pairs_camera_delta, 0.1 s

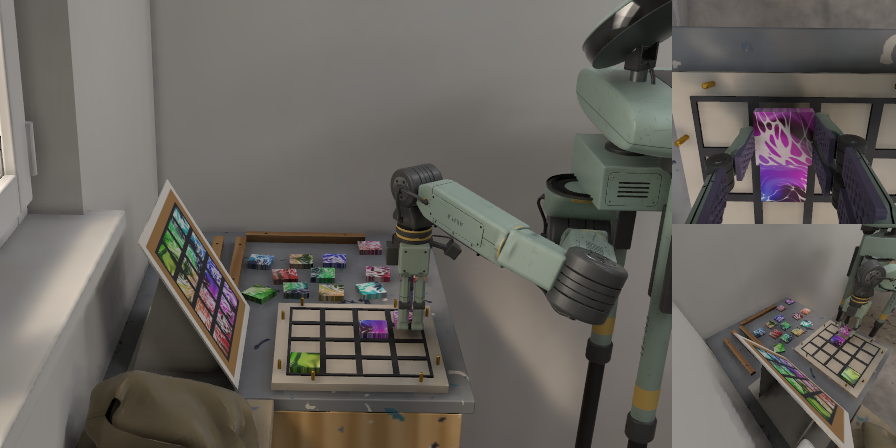R 132 161 1724, -3 93 37, 2 38 -93, 49. Base. Camera 847, 3 -93 -37

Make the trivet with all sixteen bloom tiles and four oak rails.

position x=+0 y=+5 z=+2 rotation rx=+0.0 ry=+0.5 rz=+0.2 grip=-9 | base forward=+0 left=+0 turn_left=+0.0
